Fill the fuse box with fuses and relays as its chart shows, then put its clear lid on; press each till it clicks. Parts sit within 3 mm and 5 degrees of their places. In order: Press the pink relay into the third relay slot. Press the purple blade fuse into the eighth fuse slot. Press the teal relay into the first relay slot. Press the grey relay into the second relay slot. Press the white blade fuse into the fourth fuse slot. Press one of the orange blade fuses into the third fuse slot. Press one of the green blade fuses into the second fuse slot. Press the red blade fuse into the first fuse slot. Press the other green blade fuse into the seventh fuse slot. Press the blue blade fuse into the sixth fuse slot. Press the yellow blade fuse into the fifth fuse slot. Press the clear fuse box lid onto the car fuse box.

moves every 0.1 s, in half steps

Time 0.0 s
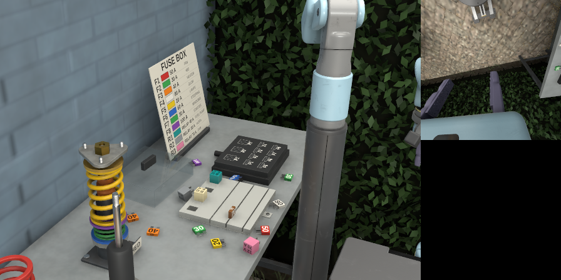C526 R613637504500600500410500543072e595566427

hold
B501500503
B503500511
B506500521
B509500532
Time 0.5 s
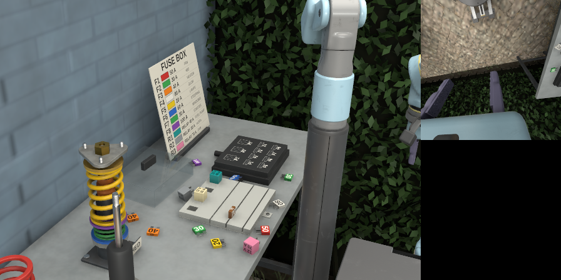C526 R609637506500600500408500539072e595566428

B512500542
B515500551
B517499559
B519498566
B521497571
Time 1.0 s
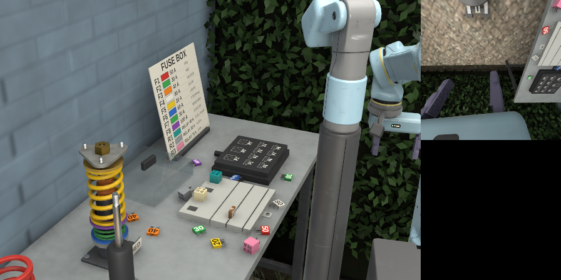C526 R591637517500600500402500518072e593566437

B522495574
B522494577
B523493579
B522491577
B521490575
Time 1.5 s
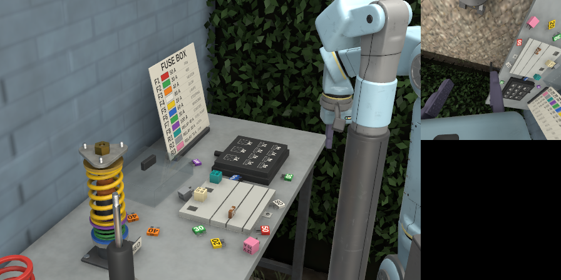C526 R567637524500600500401500489072e592566449

B519490572
B516489568
B514490561
B512492553
B505495545
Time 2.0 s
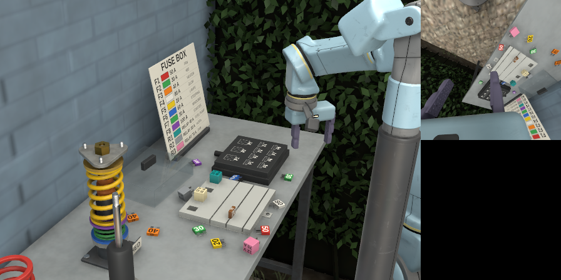C526 R549637524500600500406500466072e591566456

B500499536
B499501525
B500500515
hold
hold
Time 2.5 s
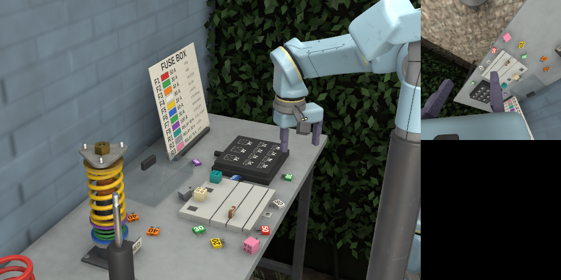C526 R543637519500600500409500459072e590566456

hold
hold
R497504501503504499465
R494506500503510497500
R487512499509518495500
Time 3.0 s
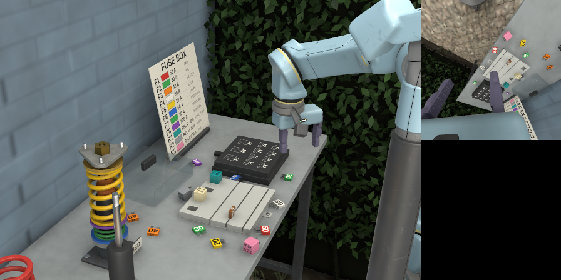C526 R543638520502600503406502465072e590566456

R483520499513528490500
R477528497517536490500
R472536499522542489500
R470538499526546489500
R470540499525546491500
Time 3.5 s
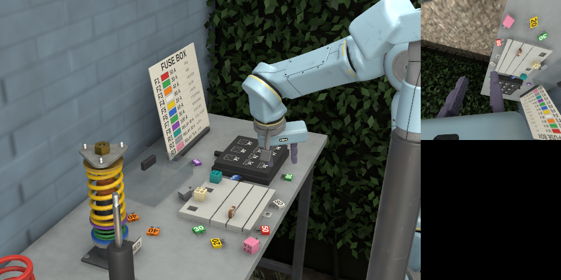C526 R536647519515597519401515503037e586566460

R471542497526544494500
R473546498528544496500
R470550499531544498500
R472556499531542498500
R473564498530540500500
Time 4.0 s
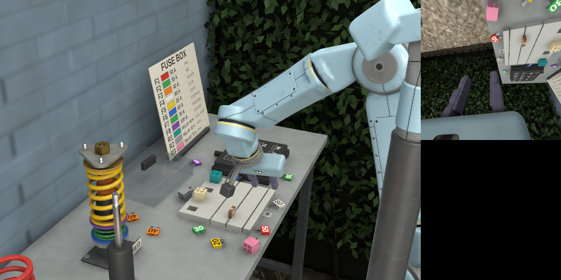C526 R528661519529589536412511545037e575569470

R475572498530538501500
R479576498525530502500
R486576498519520501500
R494564498510510502500
R498546499504504502500
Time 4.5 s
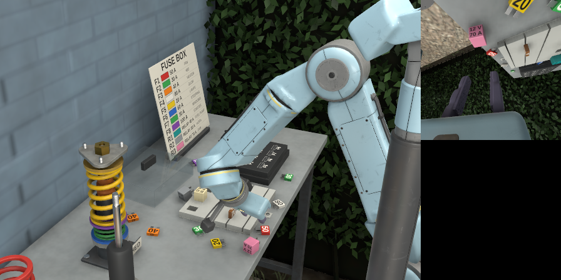C526 R524680518536582545422500563037e557577480

R500528500
R500516500
R501508498
hold
R500500500
hold
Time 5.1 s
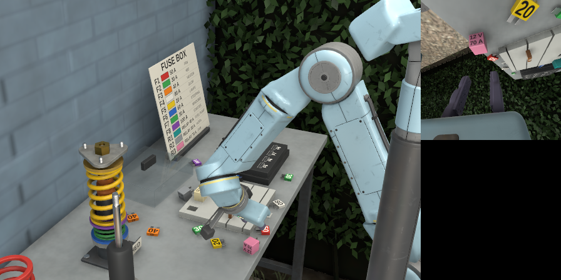C526 R524684518536582545423500563037e555579482

hold
R500504500
R500510500
R499520502
R497530501
R497536501
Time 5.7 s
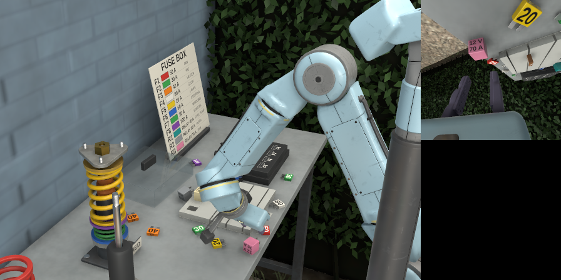C526 R523688518536582545423500563037e552581483

R500538500500498500500
R500538500
R498536499e482520523
R500532500e485518522
R502526501
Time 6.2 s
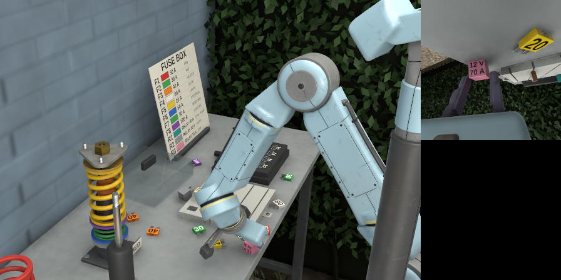C526 R523698519536582545422500563037e546586489

R501520498
R500512500
R500506500
R501502498
hold
